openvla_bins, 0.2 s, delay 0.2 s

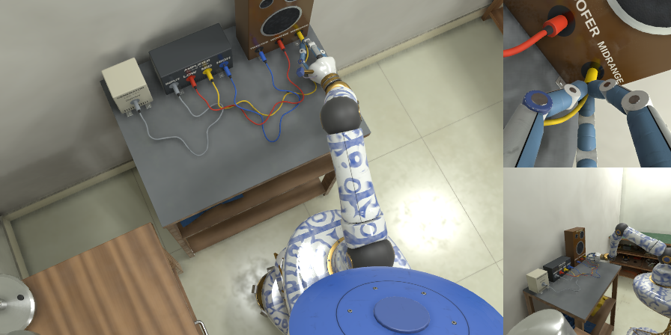R 167 -379 1702, -42 -79 45, 74 -58 -33, 1, tips 0 -8 148, 7 4 147, -8 4 148. Base. Camera 1570, 0 -29 -96

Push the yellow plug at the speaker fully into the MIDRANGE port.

128 128 128 128 128 128 2 128 131 126 125 127 126 132 126 125 128 128 128
